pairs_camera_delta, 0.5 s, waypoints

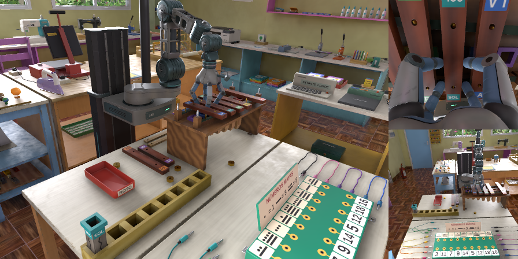R 56 -124 1230, -5 90 44, -99 0 -11, 62, tips 0 -40 156, 41 0 157, 0 41 156, -40 0 156. Base. Camera 642, 5 -90 -44

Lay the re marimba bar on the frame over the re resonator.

position x=-57 y=-56 z=-72 rotation rx=-0.2 ry=+0.1 rz=-0.2 grip=+8 thumb thumb_x=+0 thumb_y=-3 thumb_z=+1 index index_x=+4 index_y=+0 index_z=+1 middle middle_x=+0 middle_y=+4 middle_z=+1 ring ring_x=-5 ring_y=+0 ring_z=+1 | base forward=+0 left=+0 turn_left=+0.0
